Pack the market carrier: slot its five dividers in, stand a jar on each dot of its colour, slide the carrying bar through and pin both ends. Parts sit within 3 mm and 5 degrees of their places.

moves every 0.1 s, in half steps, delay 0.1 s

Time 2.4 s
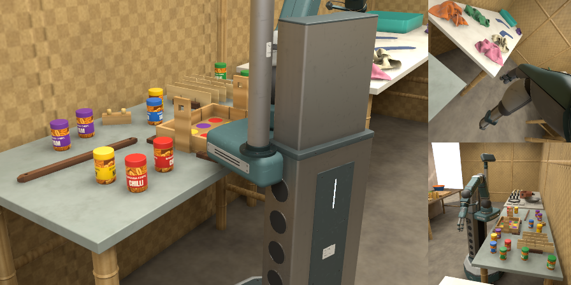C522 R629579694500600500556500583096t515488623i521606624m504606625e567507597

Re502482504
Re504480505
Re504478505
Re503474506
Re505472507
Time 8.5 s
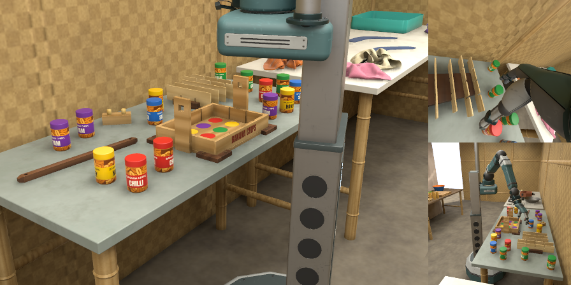C522 R509579712500600500487500599096t515488623i521606624m504606625e524459628

B504500555
B503500545
R500500500 B503500536
B502500525
R502500502 B501500515
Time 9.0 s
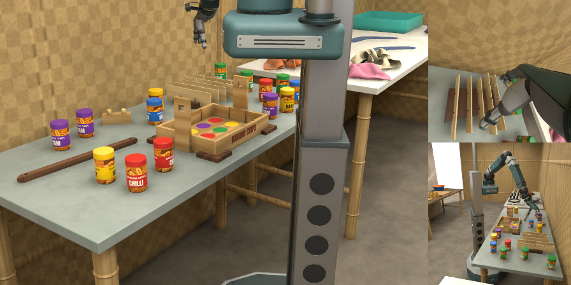C522 R483579705500600500472500596096t515488623i521606624m504606625e511459624

hold
hold
R500498500
hold
hold
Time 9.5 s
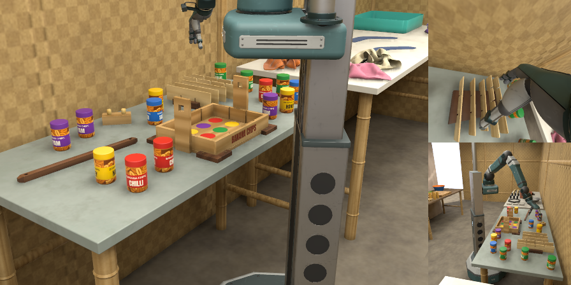C522 R482579704500600500471500596096t515488623i521606624m504606625e510459624

hold
R507506509498506502500t500509501i500491501m500491500
R515512520495514507500t500512501i500488501m500488500
R523518531494522511500t500513501i500487500m500488500
R528522536494528513500t500512500i500489500m500488500
R532526537494530515500t500512500i500488500m500488500
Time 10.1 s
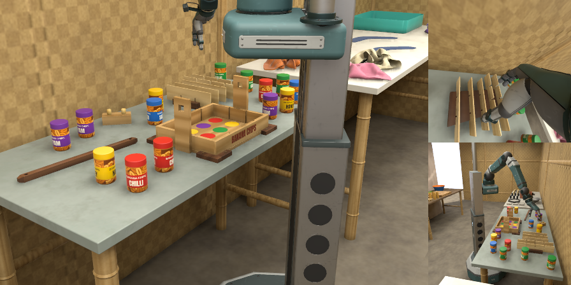C522 R485582709494600497483502598077t515501625i521591625m504594625e512464627

R534526539494532515500t500512500i500488500m500488500
R533526541497532517500t500512500i500488500m500488500
R533526541497532517500t500510500i500488500m500488500
R534526539499530516500t500509500i500489500m500488500
R534526539499530516500t500509500i500495500m500495500
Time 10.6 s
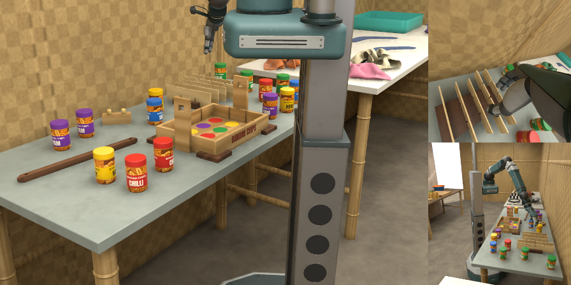C522 R493589719478598496511507599040t515518625i521572625m504574625e517474633

R534526539501530516500t500503500i500496500m500495500
R534526539501530518500t500504500
R537528541503532518500t500503499i500497499
R537530541503530518500t501510498i500493499m500496499
R537540541505528517500t500501500i500501500m500499500
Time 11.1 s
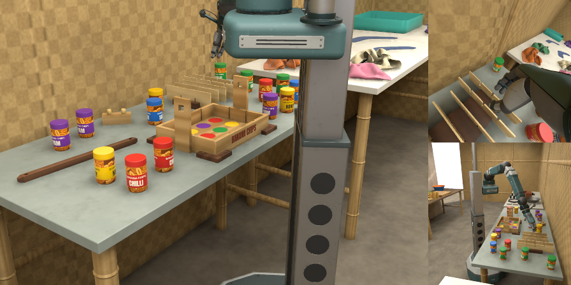C522 R501596730463593504537510592025t515526624i521566625m504567625e521485638

R532550537504526515500i500502501
R522560527504518512500
R517566516503510508500i500501500m500501500
R509558507503506504500
R504544501502502502500
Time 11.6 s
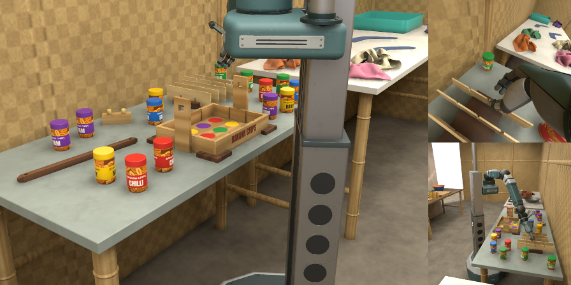C522 R507611738455588514551513585025t515527624i521567625m504567625e524503641

R502524500
hold
R502500500
hold
R500500500
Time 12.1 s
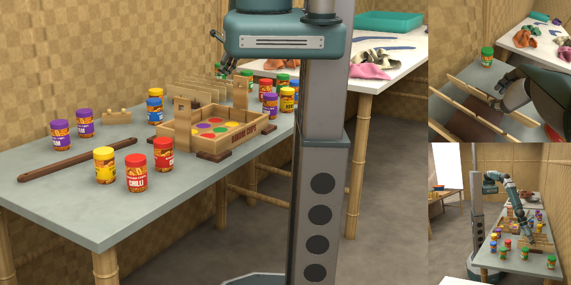C522 R507615738455588515552512585025t515527624i521567625m504567625e524506641

hold
hold
R500512500
R500526500
R500532500
R500532500
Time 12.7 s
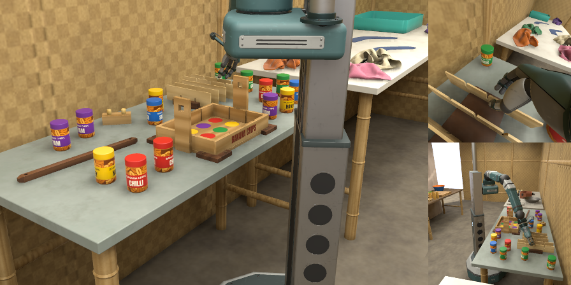C522 R507620738455588515552512585025t515527624i521567625m504567625e524510641

R500530500
R500524500
R500514500
hold
hold
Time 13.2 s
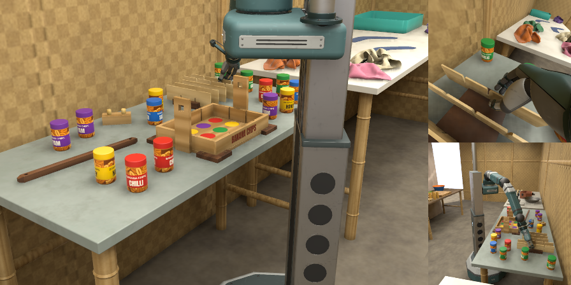C522 R507625738455588515552512585025t515527624i521567625m504567625e524516641

hold
Rt502516499i500489499m500488499
Rt502520497i500485496
Ri500485496m500488498
Ri499488496
R500500500t501512496i499485494m500494498
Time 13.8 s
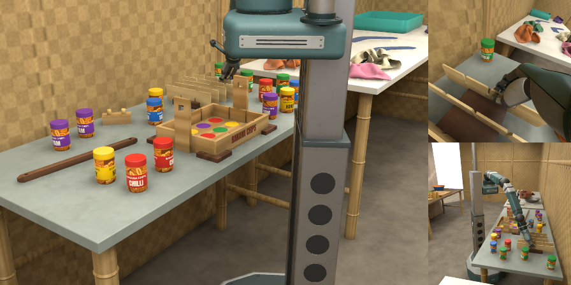C522 R507625738455588515552512585000t517540624i521555623m504555624e524516641

Rt502519494i499484493m500492498
Rt503525491i498483491m501490497
Rt502527489i497483490m501489496
Ri495483490m501489494
Rm501489492
